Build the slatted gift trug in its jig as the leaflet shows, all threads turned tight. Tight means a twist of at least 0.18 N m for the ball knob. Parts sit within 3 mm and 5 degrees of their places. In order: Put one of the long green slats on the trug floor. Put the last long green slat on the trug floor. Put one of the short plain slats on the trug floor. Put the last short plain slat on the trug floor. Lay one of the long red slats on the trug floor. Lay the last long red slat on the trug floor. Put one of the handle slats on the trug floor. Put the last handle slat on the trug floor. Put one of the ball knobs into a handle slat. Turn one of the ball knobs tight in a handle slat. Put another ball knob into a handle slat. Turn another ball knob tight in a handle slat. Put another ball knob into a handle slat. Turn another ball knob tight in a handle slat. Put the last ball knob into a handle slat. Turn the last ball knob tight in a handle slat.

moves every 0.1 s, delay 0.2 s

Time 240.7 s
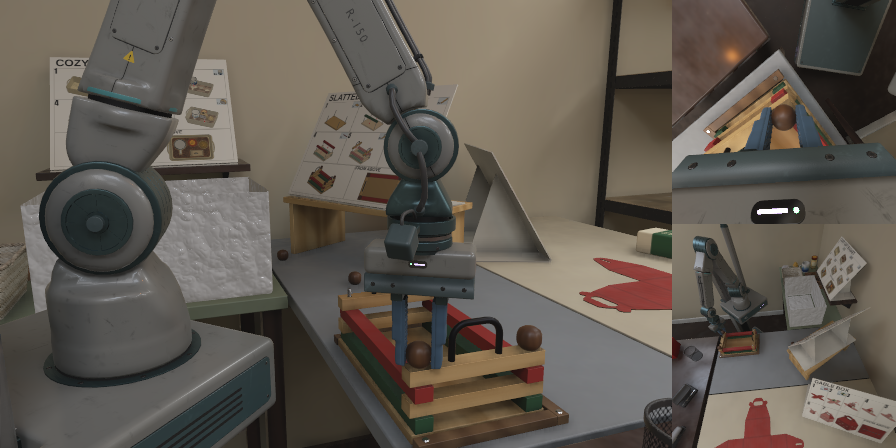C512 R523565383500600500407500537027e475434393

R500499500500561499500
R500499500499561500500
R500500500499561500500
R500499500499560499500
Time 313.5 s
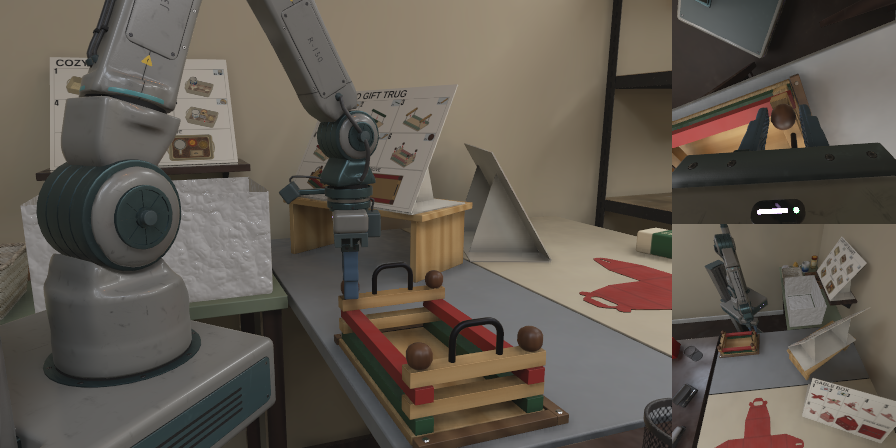C512 R506565440500600500487500599036e463434415

R500500500500440500500
R500500500500439500500
R500500500500439500500
R500500500500439500500
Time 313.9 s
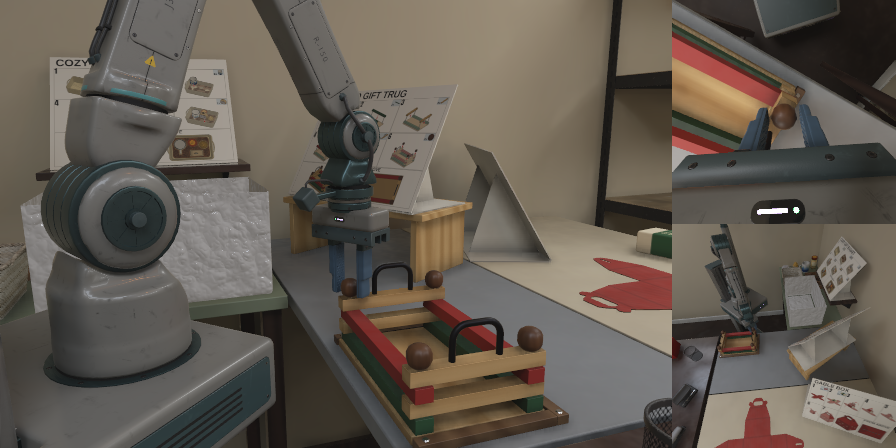C512 R506565440500600500416500555036e466434412

R500500499500440500500
R500499499500440500500
R500500500500439500500
R500500500500439500500
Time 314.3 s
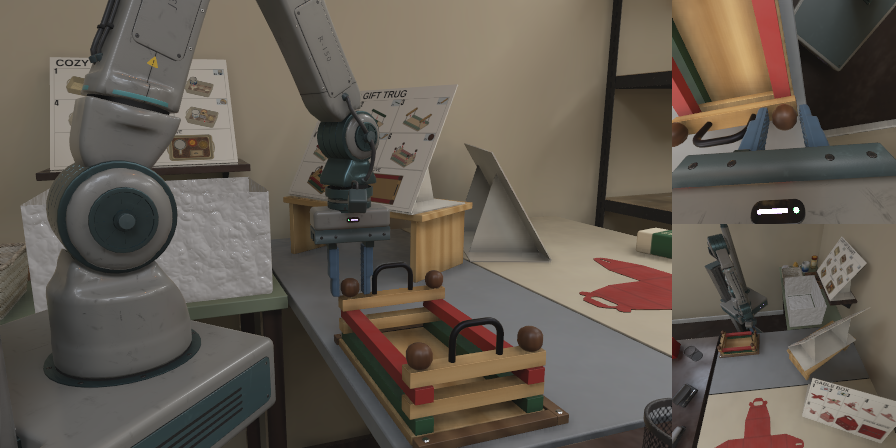C512 R506565440500600500404500471036e468434409

R500500500500439500500
R500500500500440500500
R500500500500440500500
R500500500500439500500
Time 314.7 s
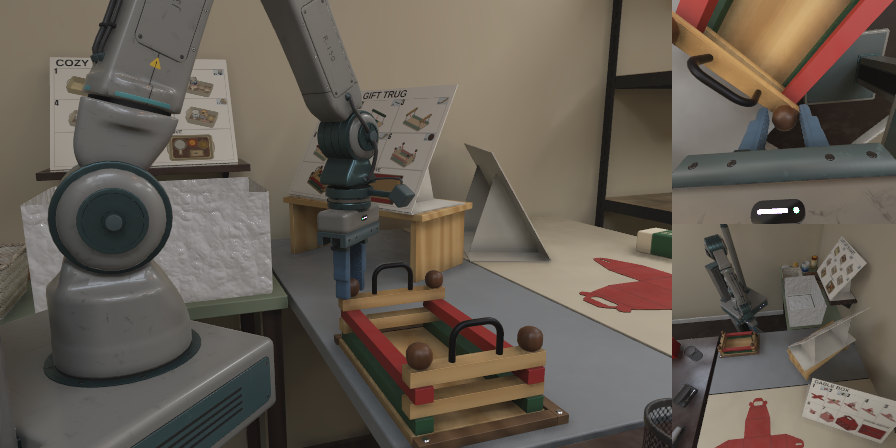C512 R507565440500600500461500408036e471434405

R500500500500443500500e504501495
R500500500500463500500
hold
hold
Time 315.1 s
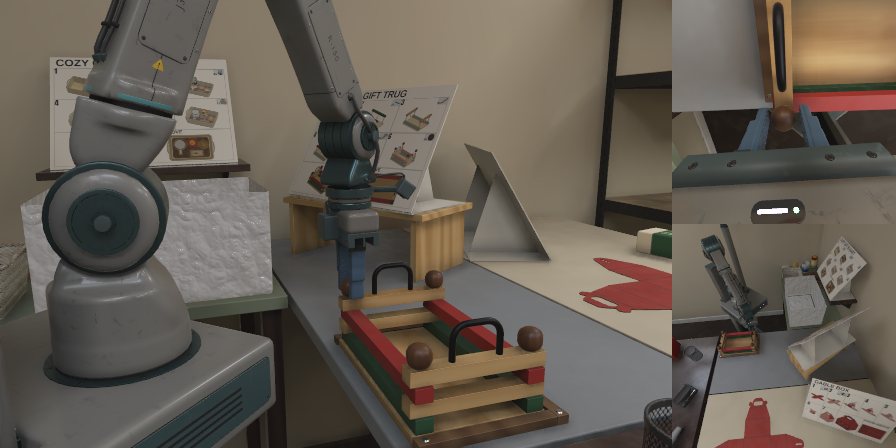C512 R507565440500600500540500408036e473434402

hold
R500500500500500500464
hold
hold
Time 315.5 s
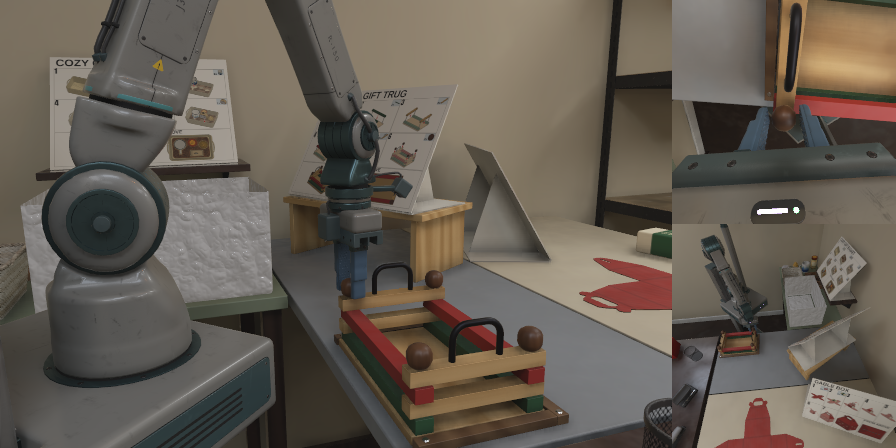C512 R507565440500600500545500411031e473434402

hold
R500500500500513500500
R500500500500536500500
R500500500500554500500
R500500500500560500500
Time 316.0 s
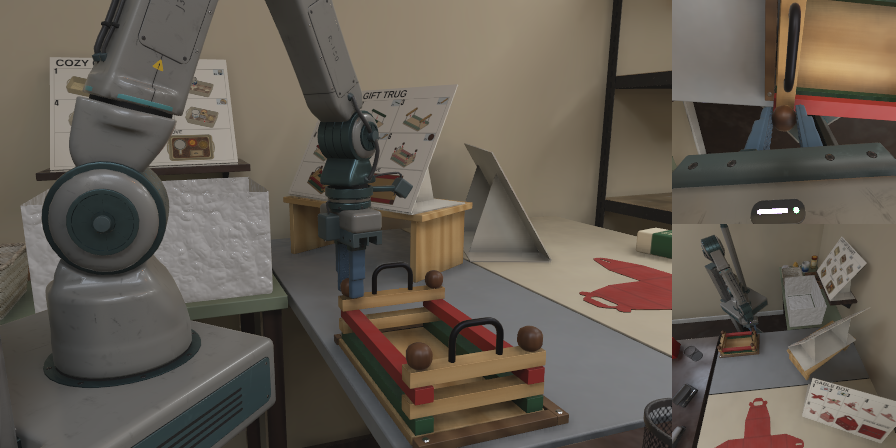C512 R507565440500600500540500408027e473434403

R500500500500561500500
R500500500500561500500
R500500501500561500500
R500500501500561500500
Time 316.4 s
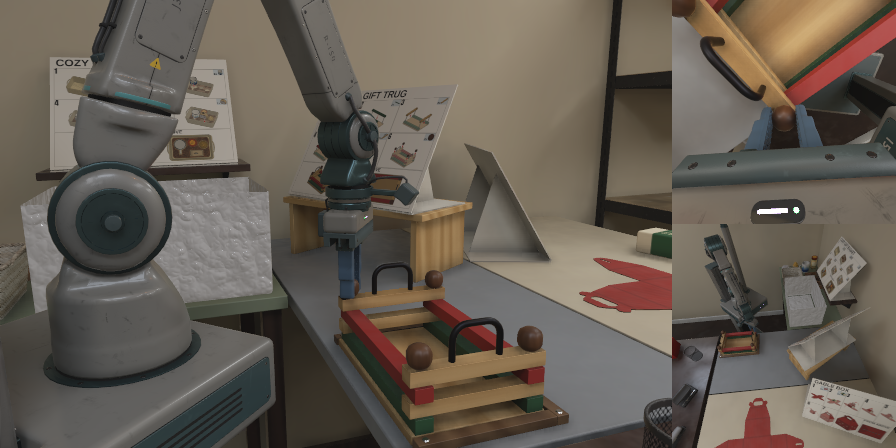C512 R507565440500600500461500408027e470434406

R500500501500561500500
R500500501500560500500
R500500500500560500500
R500500500500561500500
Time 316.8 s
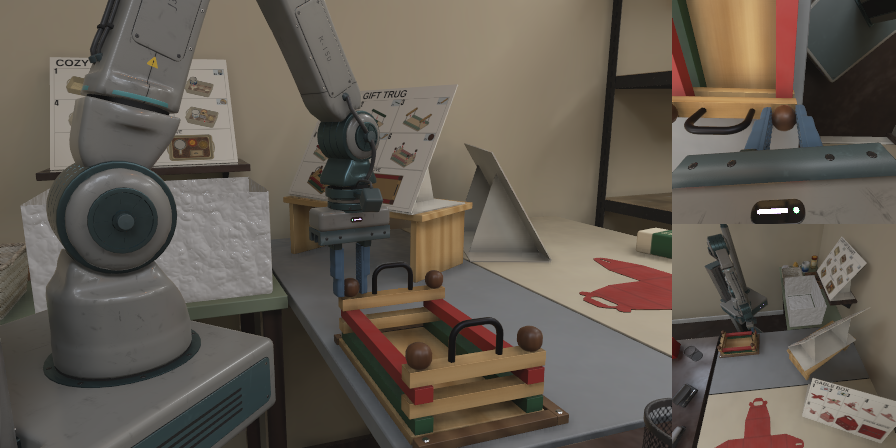C512 R506565440500600500404500471027e468434409

R501500500500561499500
R501500500500561499500
R501500500500561500500
R501500500500561500500
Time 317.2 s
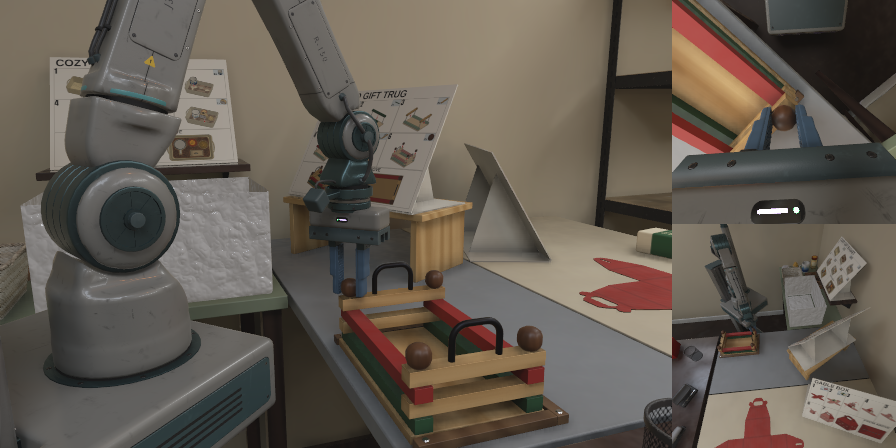C512 R506565440500600500416500554027e466434412

R501500500500560500500
R501500500500560499500
R501500500500561499500
R500500499500561500500
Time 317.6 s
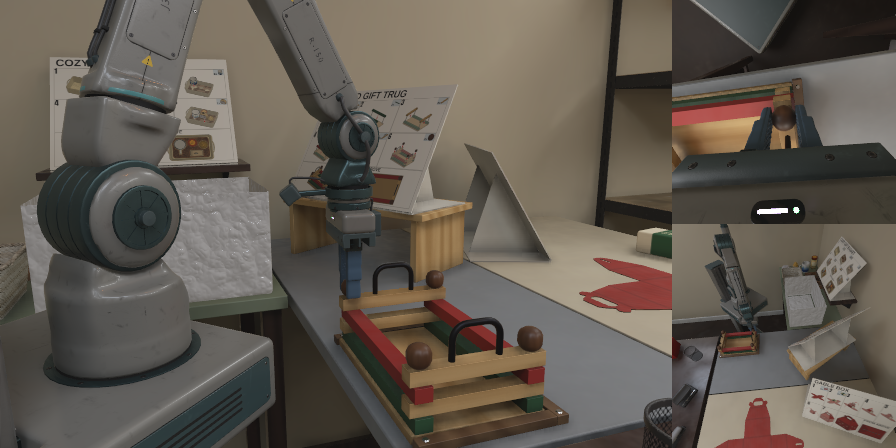C512 R506565440500600500487500599027e463434415

R500500499500561500500
R500500499500561500500
R500500499500561499500
R501500499500560499500
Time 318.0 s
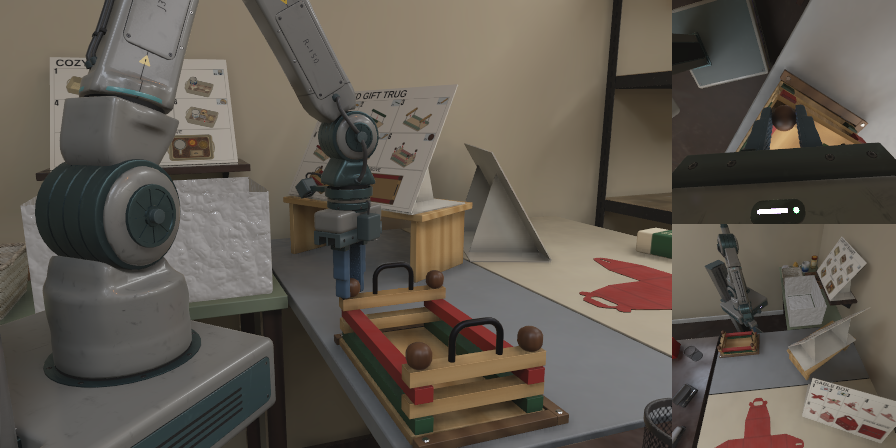C512 R506565441500600500568500574027e461435419

R501500499500560499500
R500499499500561499500
R500499499500548499500
R500499500500525499500
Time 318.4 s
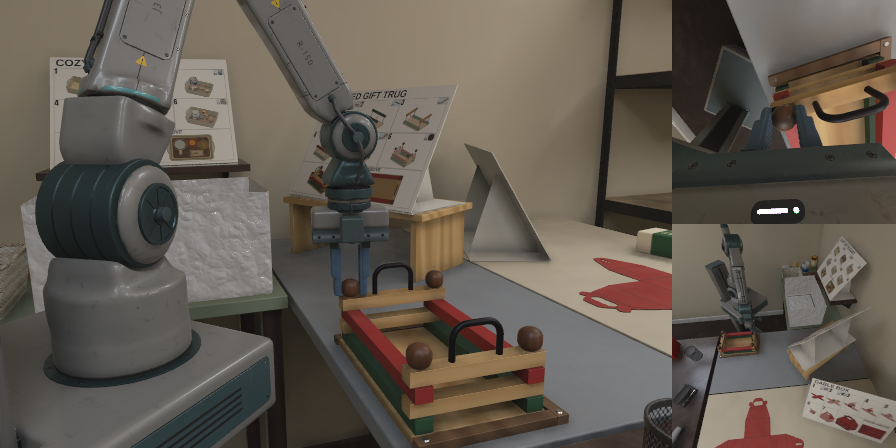C512 R506565441500600500600500496027e457436424

R501499500
hold
hold
R500499500500499500510
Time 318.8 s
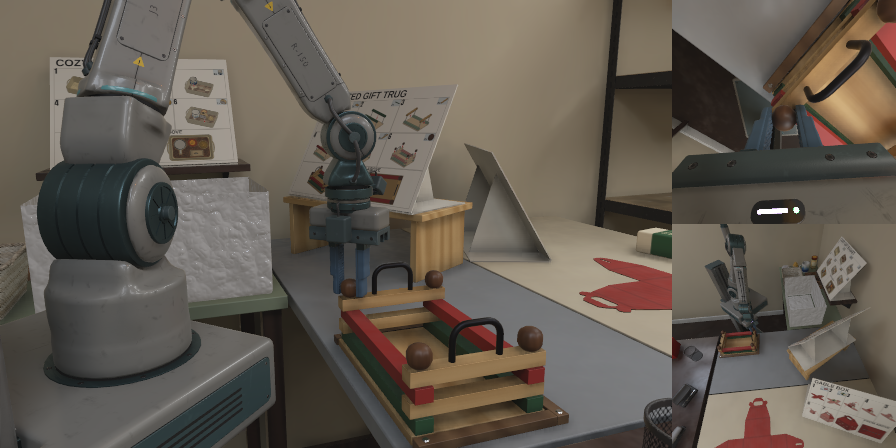C512 R506565440500600500589500454027e455437427

R500500500500500500509
hold
hold
R500500499499486500500
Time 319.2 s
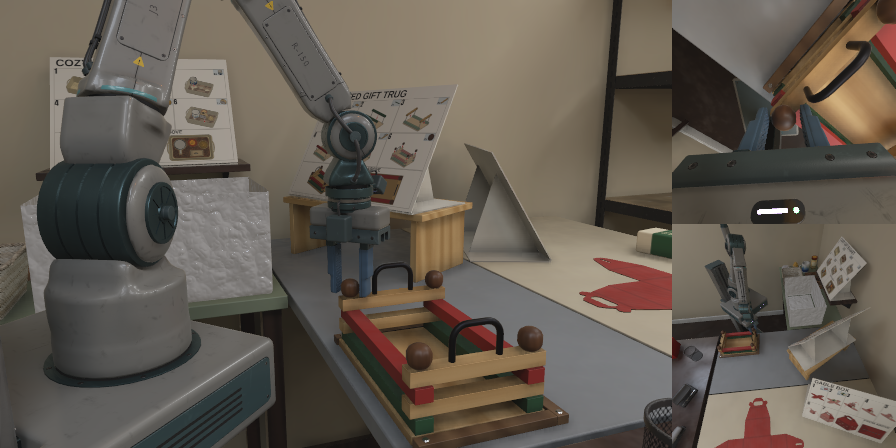C512 R506565440500600500589501454036e455436427

R500500499499463500500
R500500500500446500500
R500500500500441500500
R500500500500440501500
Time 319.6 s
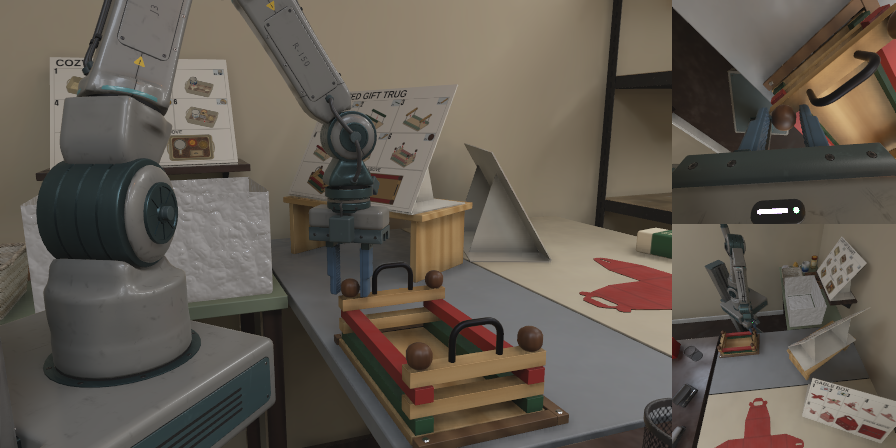C512 R506565440500600499597500475036e456436425

R500500500500439501500
R501500500500439501500
R500500500500440500500
R500500500500440500500
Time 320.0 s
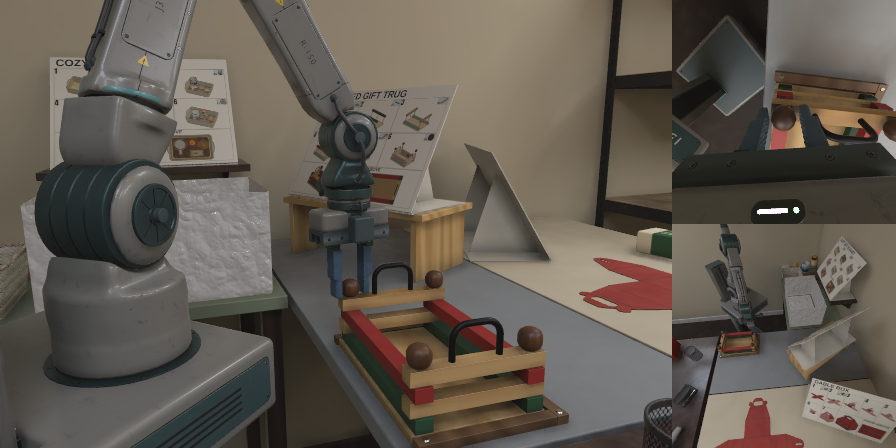C512 R506565440500600500582500557036e460435420

R500500500500439500500
R500500500500439501500
R500500500500439501500
R500500500500440500500
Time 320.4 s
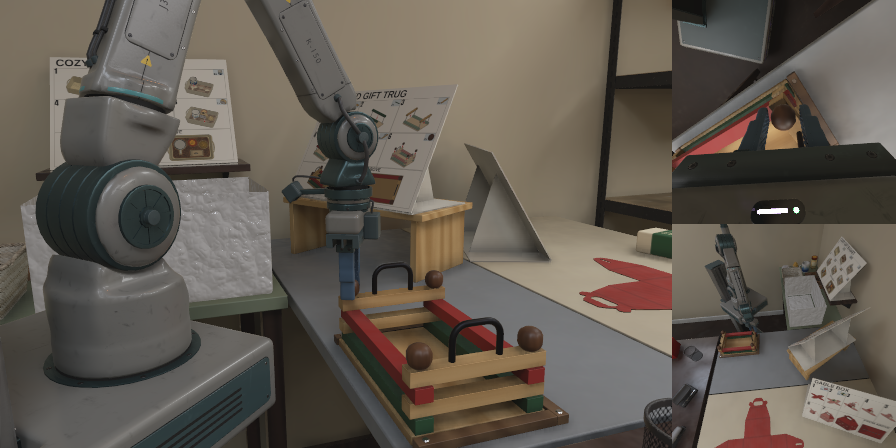C512 R506565440500600500509500600036e463434416

R500500500500440500500
R500500499499439500500
R500500500500439500500
R500500500500439500500
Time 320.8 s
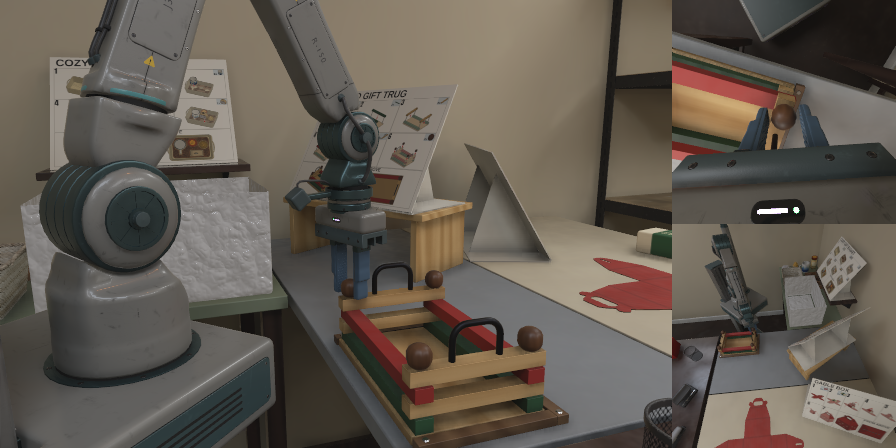C512 R506565440500600500430500571036e466434412

R500499500500440500500
R500499500500440500500
R500500500500439500500
R500500500500439500500
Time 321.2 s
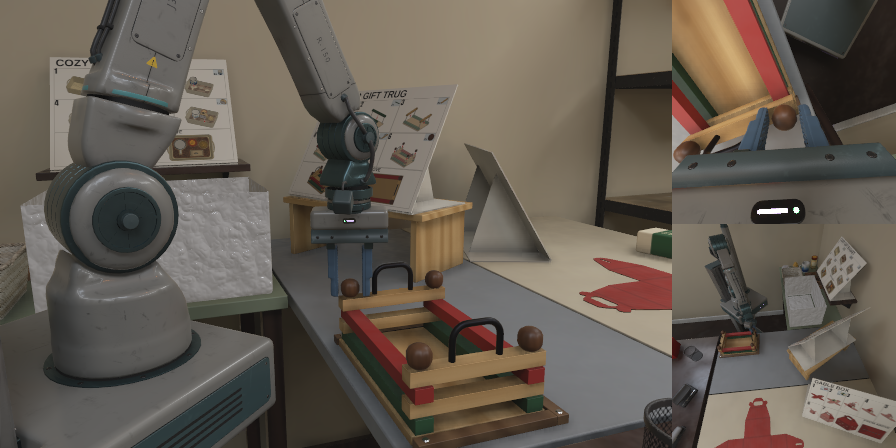C512 R506565440500600500400500492036e468434409

R500500500500439500500
R500500500500440500500
R500500499500440500500
R500500500500439500500
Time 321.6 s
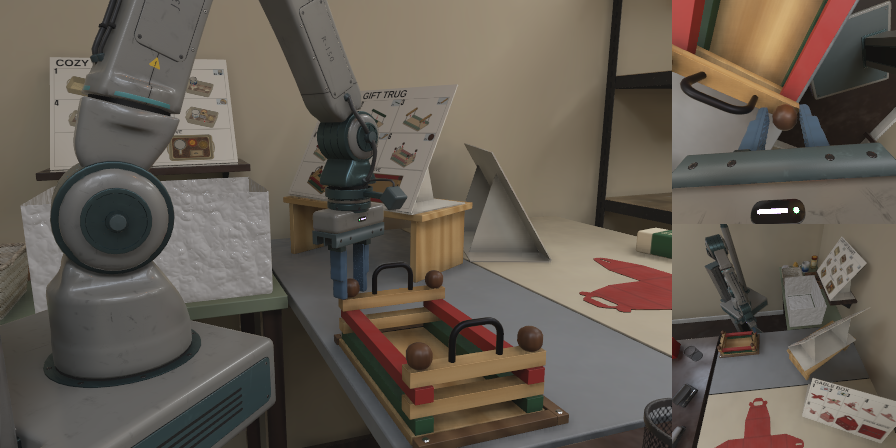C512 R507565440500600500442500419036e470434406

R500500500500439500500
R500500500500452500500
R500500500500476500500
hold
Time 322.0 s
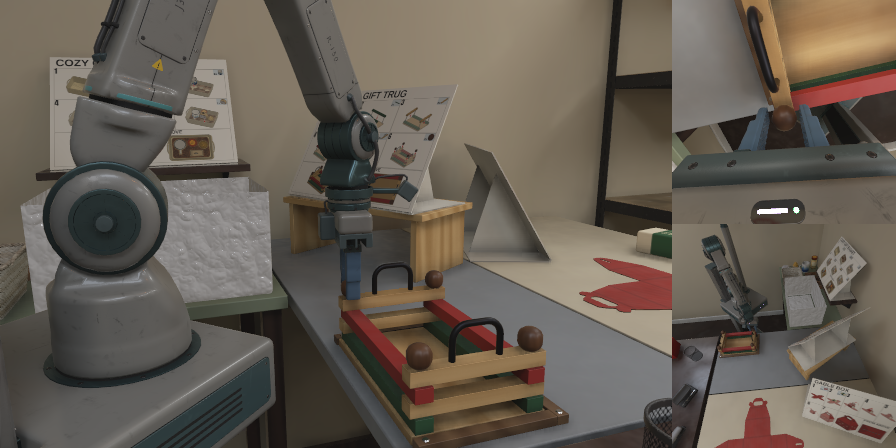C512 R507565440500600500525500403036e473434403

R500500500500500500500
hold
R500500500500500500464
R500500500
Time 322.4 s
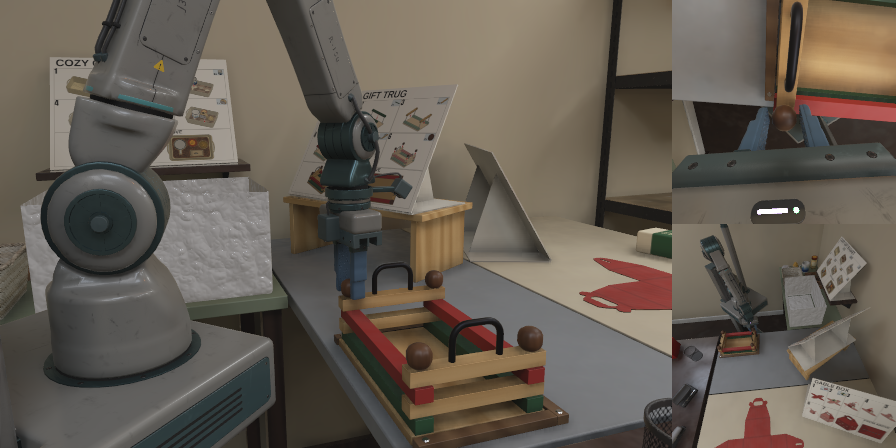C512 R507565440500600500545500411036e474434402

hold
hold
R500500500500513500500
R500500500500536500500
R500500500500554500500
